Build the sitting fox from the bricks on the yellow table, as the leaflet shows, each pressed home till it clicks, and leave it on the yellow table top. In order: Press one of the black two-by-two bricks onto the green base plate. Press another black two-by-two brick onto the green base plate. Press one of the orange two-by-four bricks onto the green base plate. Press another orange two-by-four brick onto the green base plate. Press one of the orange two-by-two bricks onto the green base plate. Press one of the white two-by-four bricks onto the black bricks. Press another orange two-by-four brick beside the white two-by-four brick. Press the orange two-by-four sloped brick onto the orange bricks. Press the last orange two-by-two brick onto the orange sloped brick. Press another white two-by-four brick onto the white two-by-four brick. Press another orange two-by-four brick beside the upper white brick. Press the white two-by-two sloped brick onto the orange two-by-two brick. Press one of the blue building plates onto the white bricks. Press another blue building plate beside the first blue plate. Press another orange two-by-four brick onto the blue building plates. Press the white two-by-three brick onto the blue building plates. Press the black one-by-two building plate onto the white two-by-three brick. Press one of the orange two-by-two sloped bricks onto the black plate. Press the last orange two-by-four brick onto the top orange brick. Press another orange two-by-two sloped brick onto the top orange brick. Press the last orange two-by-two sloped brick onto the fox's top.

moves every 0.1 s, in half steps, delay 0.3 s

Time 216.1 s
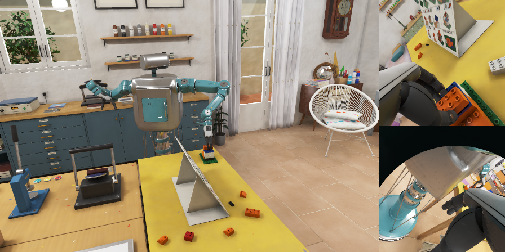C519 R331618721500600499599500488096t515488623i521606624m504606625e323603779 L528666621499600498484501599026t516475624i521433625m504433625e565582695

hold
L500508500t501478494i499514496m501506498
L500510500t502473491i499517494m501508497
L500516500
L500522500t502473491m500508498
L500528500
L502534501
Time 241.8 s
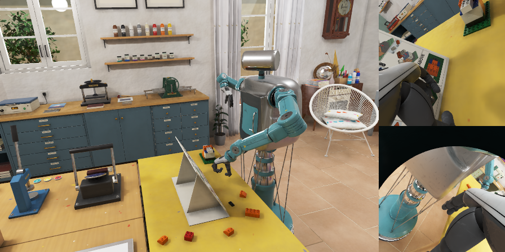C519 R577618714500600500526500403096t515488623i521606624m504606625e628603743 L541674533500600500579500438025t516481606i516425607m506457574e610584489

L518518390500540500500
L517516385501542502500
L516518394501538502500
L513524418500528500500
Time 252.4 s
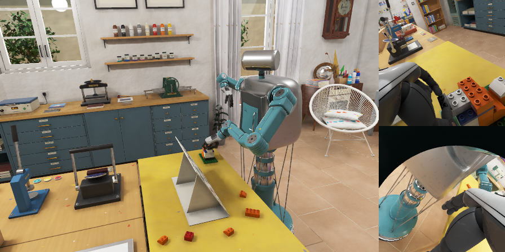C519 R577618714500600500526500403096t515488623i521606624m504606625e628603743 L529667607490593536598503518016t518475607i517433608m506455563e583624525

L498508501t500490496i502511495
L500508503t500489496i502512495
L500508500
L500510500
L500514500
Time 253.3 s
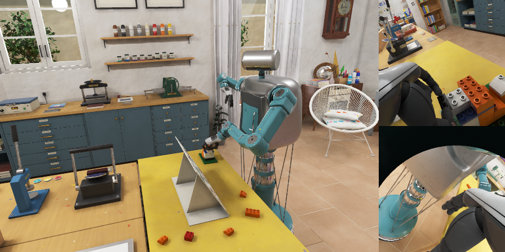C519 R577618714500600500526500403096t515488623i521606624m504606625e628603743 L529668607490593536598504518016t518475607i517433608m506455563e584625525

L502498499t500492497i502509496e494496499
Lt500497499i501503499e494494499
L500498500t500501500i500499500
Lt500502500
Lt499503500i499497500
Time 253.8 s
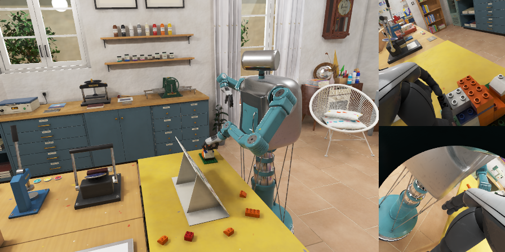C519 R577618714500600500526500403096t515488623i521606624m504606625e627603743 L529668607490593536598503518016t518475607i518433608m506455563e583624525

Lt499505500i499494500m500501503
Li499494499m500501506
Lt500502499
Lt500500499m500500506
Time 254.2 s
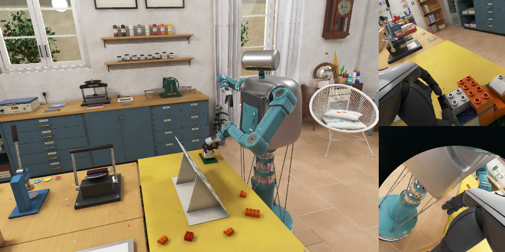C519 R577618714500600500526500403096t515488623i521606624m504606625e628603743 L529668607490593536598503518020t517478607i517430608m506456563e583624525

Lm500500506
L500498500
L500484500m500500503
L500470500
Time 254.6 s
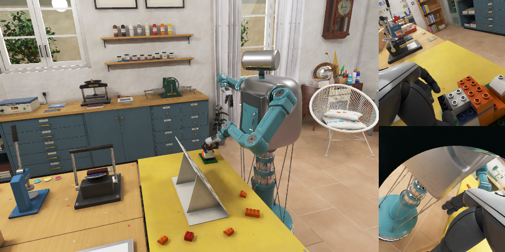C519 R577618714500600500526500403096t515488623i521606624m504606625e628603743 L529668607490593536598503518024t517480606i516426607m506457571e583624525

L500476500
hold
hold
hold
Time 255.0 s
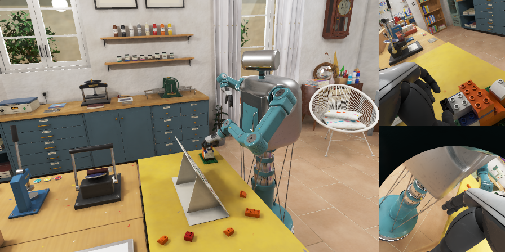C519 R577618714500600500526500403096t515488623i521606624m504606625e628603743 L529664607490593536598503518024t517480606i516426607m506457574e582623525

Lt500501501i500499502m500500501
Lt500505509i500493511m499499512
Lt501515516i501481517m498489532
Lt499525515i503475513m498460546
Lt498525508i504481506m499441537
Lt501518501i504491501m500449517
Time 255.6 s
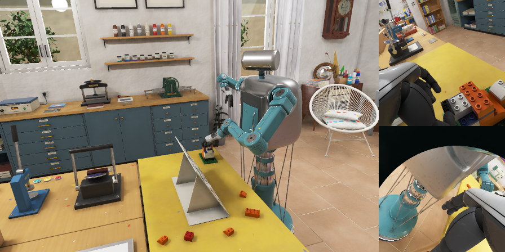C519 R577618714500600500526500403096t515488623i521606624m504606625e628603743 L529664607490593536598503518035t517486615i516416619m505456589e582623525

Lt499508499i503495499m500477502
Lm500491499
Lm500496500
Li500496499
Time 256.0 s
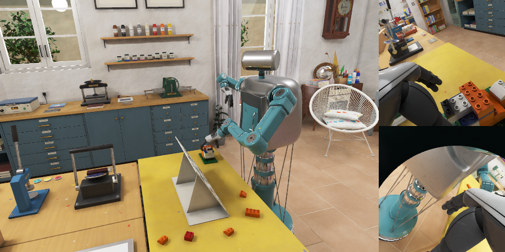C519 R577618714500600500526500403096t515488623i521606624m504606625e628603743 L529664607490593536598503518096t517512623i521398625m504398625e582623525

hold
L505490489499496498500t500495501i500504500m500507500
L511476470498492497500t500489502i500512501m500512500
L520478442495484493500t500487501i500514501m500512500e513484466
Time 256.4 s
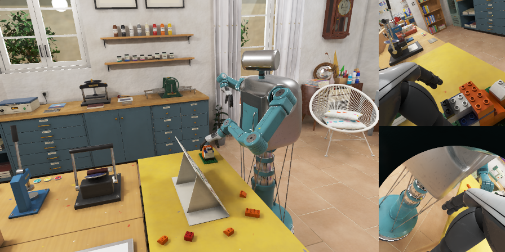C519 R577618714500600500526500403096t515488623i521606624m504606625e628603743 L529664607490593536598503518096t515512623i521395625m504394625e582623525

L531498412492474489500t500487500i500511500m500512500e528486453
L537516393490468485500t499490500i500510500m500512500e545488446
L543522387490466485500t499489500i500510500m500512500e554488445
L541522385490466485500t500488500i500510500m500512500e557484445
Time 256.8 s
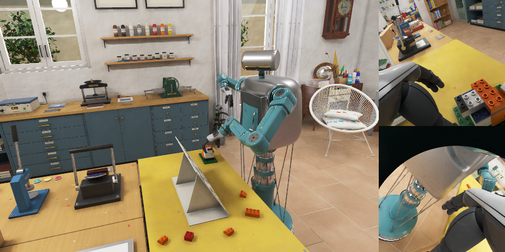C519 R577618714500600500526500403096t515488623i521606624m504606625e627603743 L533661596490594532596500530074t516498625i521410626m504408625e585621518

L541524385491466487500t500496500i500501500m500500499e558482447
L540524386489466488500t500501500i500501500m500501500e559478451
L543524387489466488500t500498500i500503500m500503500e559476456
L541522385488466489500e558472461
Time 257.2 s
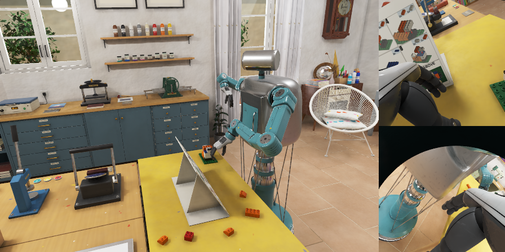C519 R577618714500600500526500403096t515488623i521606624m504606625e628603743 L542665572493597524585493552051t515486625i521421626m504421625e597617507

L541524385488464489500t500495500e558470464
L540522386487464492500t500495499i500504499e556470468
L541522388487464492500t501490498i500507498m500504499e552468470
L541522388487466492500t500499500i500499500m499500500
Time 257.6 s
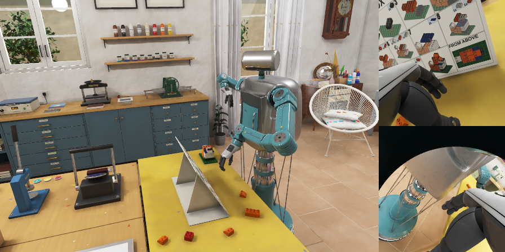C519 R577618714500600500526500403096t515488623i521606624m504606625e628603743 L551670547496599514569492572046t515485625i521423626m504423625e610611498

L540524386488466494500m500499500
L536522399489468495500t500505501
L528516419490474497500
L519510447493484497500t500501500
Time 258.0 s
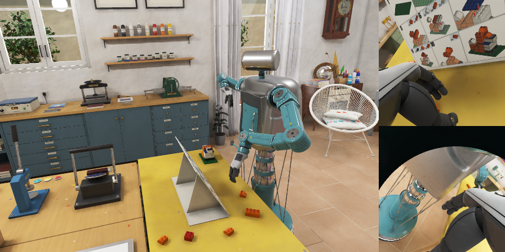C519 R577618714500600500526500403096t515488623i521606624m504606625e627603743 L560675523499600505548496588041t515481624i521425625m504424625e621605492

hold
L502500496
hold
hold
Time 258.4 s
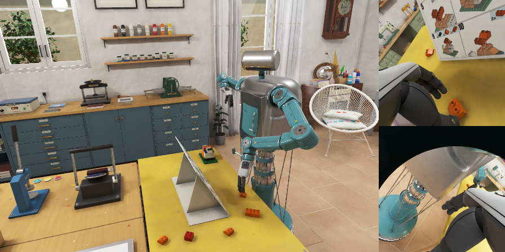C519 R577618714500600500526500403096t515488623i521606624m504606625e627603743 L564678511500600501536499593044t515483624i521423626m504423625e625602491

L498518501497500500500
L498536501
L500544500
L500536500t500497500i500503500m500502500
L501522502t500495500i500505500m500505500
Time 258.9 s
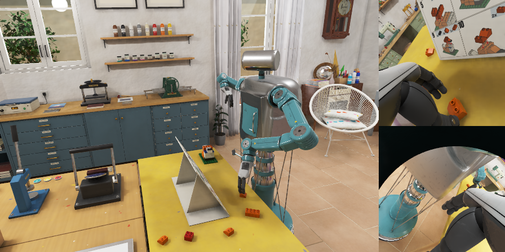C519 R577618714500600500526500403096t515488623i521606624m504606625e627603743 L564681511500600499536500593044t515483624i521423626m504423625e624604492

Lt500495500i500505500
Lt500495500i500506500m500505500
Lt500496500i500506500m500505500
Lt500496500i500506500
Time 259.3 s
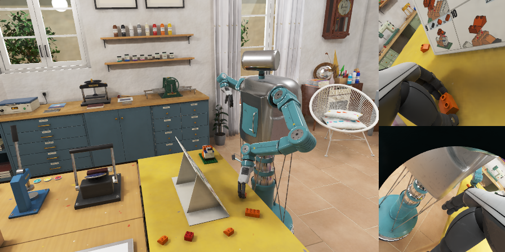C519 R577618714500600500526500403096t515488623i521606624m504606625e627603743 L564686511500600499536501593036t515479624i521428626m504427625e624607493

Lt500499500i500503500m500505500
Lt500501500i500500499m500505500
Lt500496499i500504499m500500499
Lt500489497i500507498m500500499
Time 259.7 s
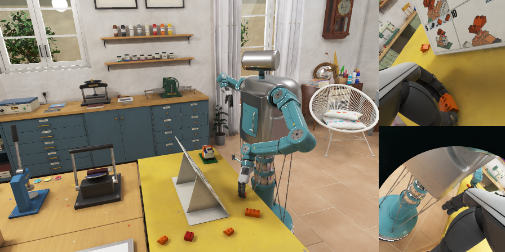C519 R577618714500600500526500403096t515488623i521606624m504606625e627603743 L564686511500600499536501593029t515477625i521433626m504432625e624607493

Lt501483496i500510498m500502499
Lm500504499
L498496501i499510498
L497474510500502500500i499511497
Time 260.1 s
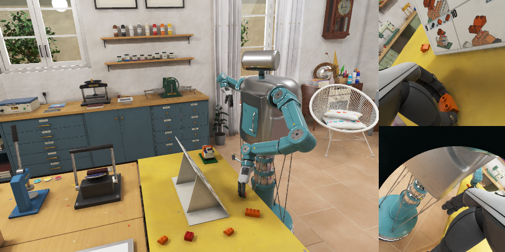C519 R577618714500600500526500403096t515488623i521606624m504606625e627603743 L564686511500600499536501593027t515475624i522434625m504432625e624607493

L492454523500506500500e493484493
L480452558500516500500e474500501
L469464591500526500500e454524515
L461472611500530500500e439540528
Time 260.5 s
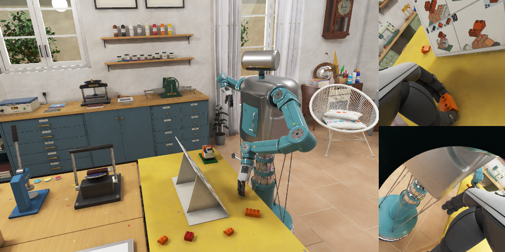C519 R577618714500600500526500403096t515488623i521606624m504606625e627603743 L563681513500600499538501593027t515475624i521434626m504432625e623605492

L461474615502532499500
L460472616502532499500
L460474616500532500500
L459474615500532500500e419532555
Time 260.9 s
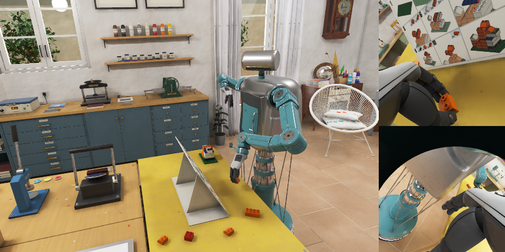C519 R577618714500600500526500403096t515488623i521606624m504606625e627603743 L556674534500600500556500583027t515475624i521434626m504432625e612612497

L460476614500532500500e418522560
L460474614500532500500e420518566
L461474615502532499500e423514571
L460474616502532499500e428508575
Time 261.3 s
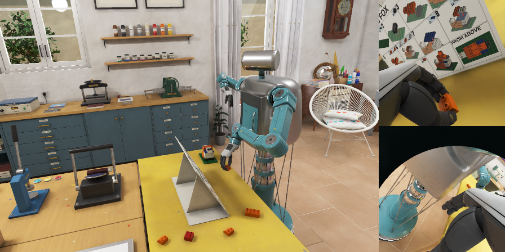C519 R577618714500600500526500403096t515488623i521606624m504606625e627603743 L547669559500600499573500568027t515475624i521434626m504432625e595619509

L460472616501534502500e432500577
L461472615501534502500e436494579
L460474614502532499500e442490580
L460480614502532499500e448488583
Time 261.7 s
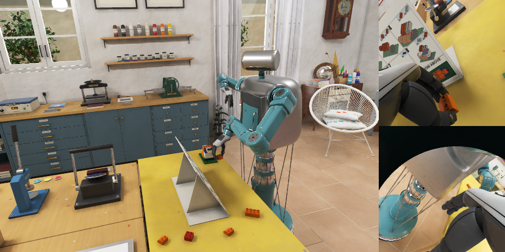C519 R577618714500600500526500403096t515488623i521606624m504606625e627603743 L539663583500600500587500549027t515475624i521434626m504432625e580621525

L462486610501530502500e458486579
L471498587501524502500
L480508558501518502500t503486497
L490510527
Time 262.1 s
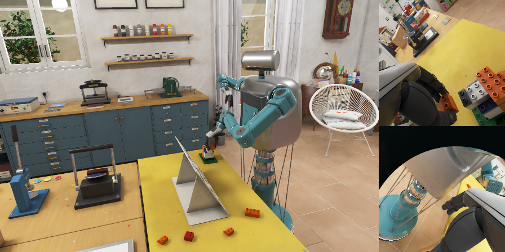C519 R577618714500600500526500403096t515488623i521606624m504606625e627603743 L530659609500600499597500525027t515475624i521434626m504432625e568618542

L496504508
hold
hold
L502506499505498504500
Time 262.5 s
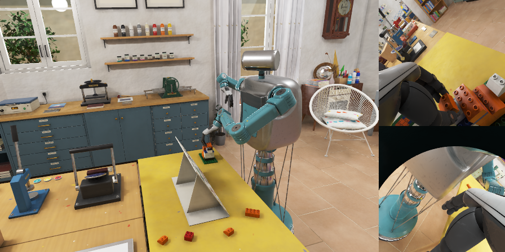C519 R577618714500600500526500403096t515488623i521606624m504606625e627603743 L528660615500600499598500520027t516475624i521434626m504433625e567618548

L502512499508496504500
L500512497505498504500
L499510498
L500506500
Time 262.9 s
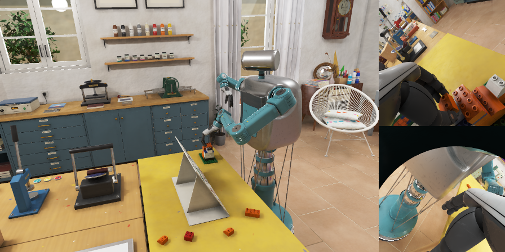C519 R577618714500600500526500403096t515488623i521606624m504606625e627603743 L528661615498600503598501521027t516475624i521434626m504433625e568619547

L502504499
L500502497
L499504498
L499504498
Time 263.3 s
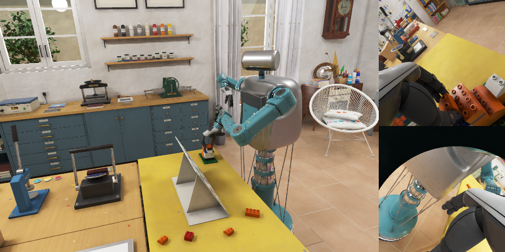C519 R577618714500600500526500403096t515488623i521606624m504606625e627603743 L528663614497600503598502521027t516475624i521434626m504433625e568620546

L500506500
hold
hold
L500506500t501483496i499513496m500504499
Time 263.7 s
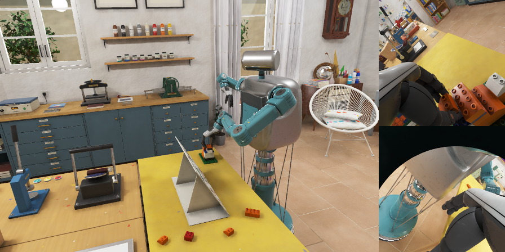C519 R577618714500600500526500403096t515488623i521606624m504606625e627603743 L528663614497600503598502521027t516475624i521434625m504433625e569620546

L500510500t502474492i499518494m500507498
L500514500t502473491i499519493
L502518499t503472491i499519493m501508497
L500520497
L502522499
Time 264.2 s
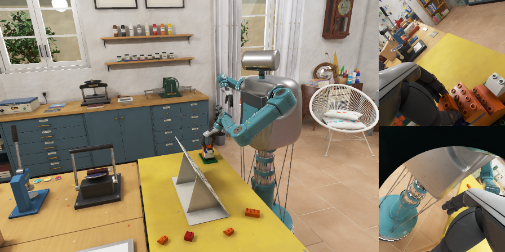C519 R577618714500600500526500403096t515488623i521606624m504606625e627603743 L528664614497600503598502521026t516475624i521434625m504434625e569620546

L502522499
L502522499
hold
hold
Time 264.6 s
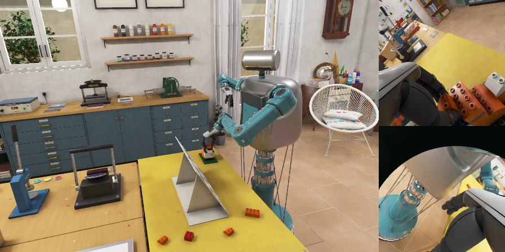C519 R577618714499600500526500403096t515488623i521606624m504606625e627603743 L528664614496600504598503521025t515475624i521435625m505434624e569621546

L502510499
L502500499t502479494i500514496m500506498
L502500499t500493499i500505499m500502500
Lt500501500i499500500m500500499
Lt500501500i499499500m500499500
L500502500t500502500i500499500m500498500
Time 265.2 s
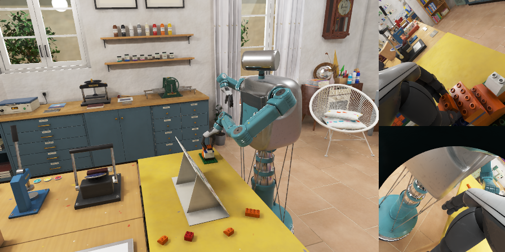C519 R577618714500600500526500403096t515488623i521606624m504606625e627603743 L528664614497600503598502521026t516475624i521434625m505433625e569621546

Lt500502500i500498500m500498500
Lt500504500i500496500m500496500
Lm500498500
Lt500502500i500497500m500498500
Li501498500m500498500
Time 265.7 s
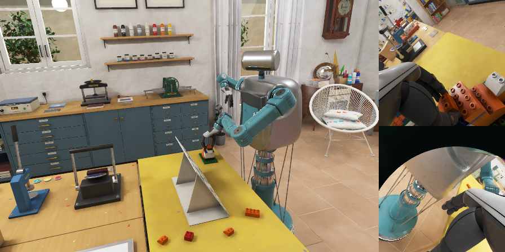C519 R577618714500600500526500403096t515488623i521606624m504606625e627603743 L528664614497600503598502521032t515478624i520432625m505431625e569621546

L500494500t500501500i501497500m500497501e494492499
L501470494t500506500i500492500m500491501e489482495
L503448483t500512500i500487500m500487500
L516464442500506500500t500516500i500483500m500483500
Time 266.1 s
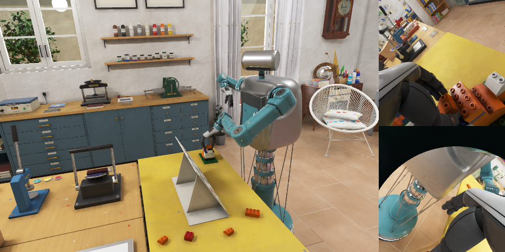C519 R577618714500600500526500403096t515488623i521606624m504606625e627603743 L528664614497600503598502521039t515481624i521427625m504427625e569620546

L529494399499510498500t500513500i500487500
L534514375499512498500e558484371
L536518374497514500500e571474369
L534520375497514500500m500499500e586468376
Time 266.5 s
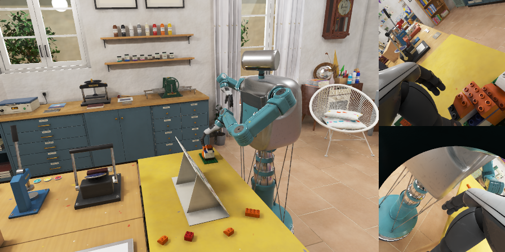C519 R577618714500600500526500403096t515488623i521606624m504606625e628603743 L531657603497600503598502517071t515496625i521410626m504410625e571617534

L537522376499514498500e599462384
L536522374499512498500e610454396
L536520374499512498500e617446410
L536520374499512498500e621438425
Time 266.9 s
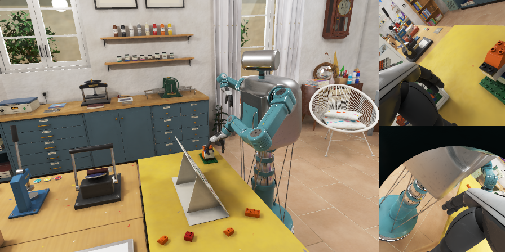C519 R577618714500600500526500403096t515488623i521606624m504606625e628603743 L540662573498600502600502506076t515499624i521408626m504408625e589611508

L536520374499514498500
L536520374499514498500
L536520374500512500500
L534520375500512500500
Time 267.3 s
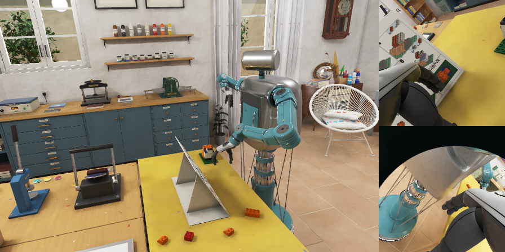C519 R577618714500600500526500403096t515488623i521606624m504606625e628603743 L546665550499600501600501498076t515499624i521408626m504408625e614599492

L534520375499514498500
L534520378499514498500
L535520383499512498500
L531516398500510500500
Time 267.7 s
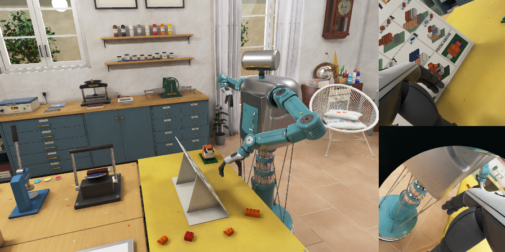C519 R577618714500600500526500403096t515488623i521606624m504606625e628603743 L554670524499600501599501488076t515499624i521408626m504408625e633587488

L522512413500510500500
L521512422499510498500
L522512423499510498500
L522512423500508500500
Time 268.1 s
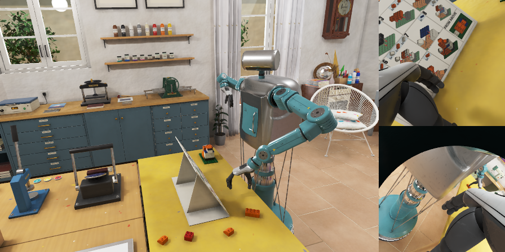C519 R577618714500600500526500403096t515488623i521606624m504606625e628603743 L560673502500600501598501481076t515499624i521408626m504408625e641582488

L522512423500508500500
L521514426500510500500
L519512430500510500500
L514508446
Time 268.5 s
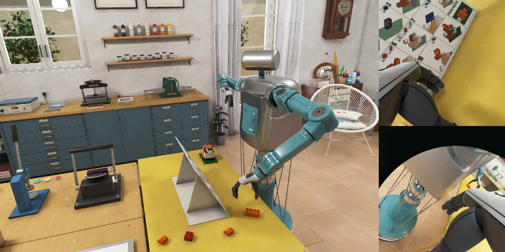C519 R577618714500600500526500403096t515488623i521606624m504606625e628603743 L566676483501600500597500474076t515499624i521408626m504408625e641582488

L508504473498502501500
hold
hold
hold
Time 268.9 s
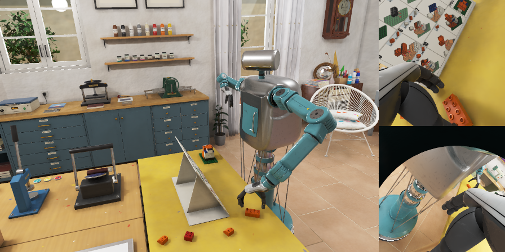C519 R577618714500600500526500403096t515488623i521606624m504606625e628603743 L568677474500600500596500471076t515499624i521408626m504408625e639584488

hold
L498516501
L498530501
L500536500502500499500
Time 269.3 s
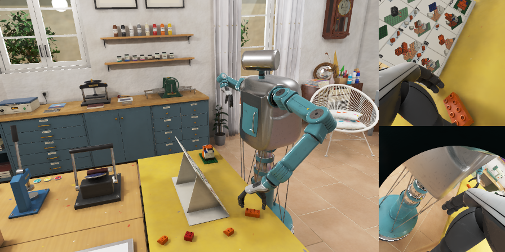C519 R577618714500600500526500403096t515488623i521606624m504606625e628603743 L568677474500600500596500471076t515499624i521408626m504408625e639584488

L500530497t500498500i500502500m500503500
L500520500t500495500i500504500m500505500
hold
Lt500496500i500504500m500505500
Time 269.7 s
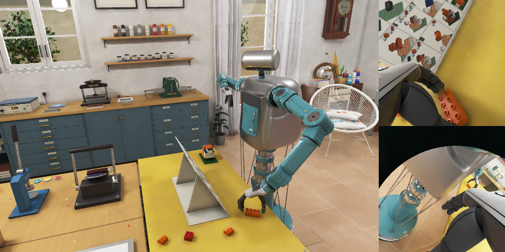C519 R577618714500600500526500403096t515488623i521606624m504606625e628603743 L568684474500600501596500471076t515499624i521408626m504408625e636587488

Lt500496500i500504500m500505500
Lt500496500i500504500m500505500
Lt500496500i500504500m500505500
Lt500501500i500504500m499500500
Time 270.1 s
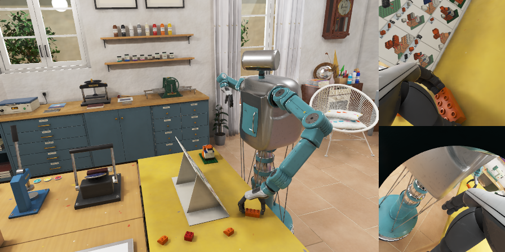C519 R577618714500600500526500403096t515488623i521606624m504606625e628603743 L568685474500600500596500471065t515494624i521413626m504415625e636588488

L498496501i500504500
L497474510t500497500i500501500m500501500
L495454523500498500500t500490500i500503500m500504500
L488456552500494500500t501484499i500506499m500506499
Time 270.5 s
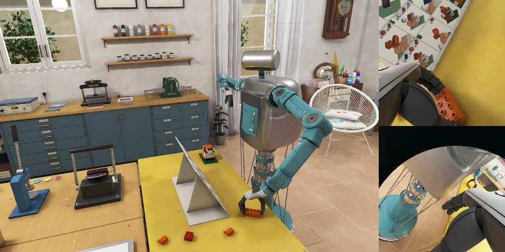C519 R577618714500600500526500403096t515488623i521606624m504606625e628603743 L568685475500600500596500471062t515494624i521417626m504416626e636588488

L479470578500492500500t501484499i500508499
L475480589500492500500t501484499i500509499m500507499
L476482583500492500500i500510500
L478484579500492500500
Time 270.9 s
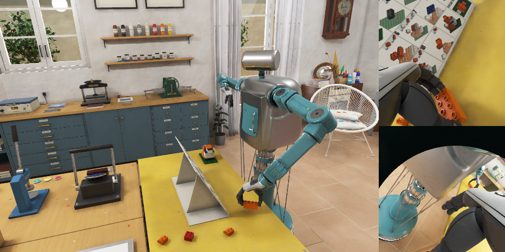C519 R577618714500600500526500403096t515488623i521606624m504606625e628603743 L565677485500600500597500474059t516491624i521417625m504417626e641583488

L477484582500492500500
L475484589500490500500
L474484592500490500500
L470480600501488502500e462518498
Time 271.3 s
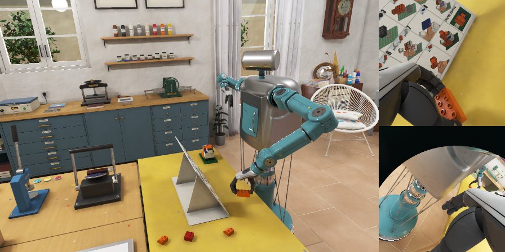C519 R577618714500600500526500403096t515488623i521606624m504606625e628603743 L560673502500600500598500479059t516491625i521418626m504418626e640582488

L466480612501488502500
L463476617498488501500
L465478620500488500500
L465476620500488500500
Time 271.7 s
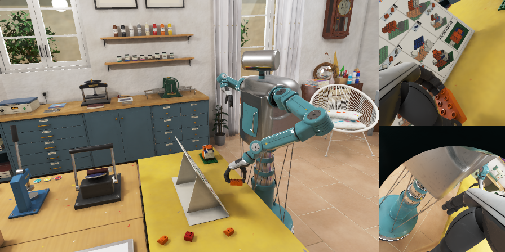C519 R577618714500600500526500403096t515488623i521606624m504606625e627603743 L554669524500600500599500486059t516491625i521418626m504418626e633586487

L468478621500488500500e392550527
L468478621500488500500e380552545
L466478622500488500500e377552558
L466478622500488500500e377550575
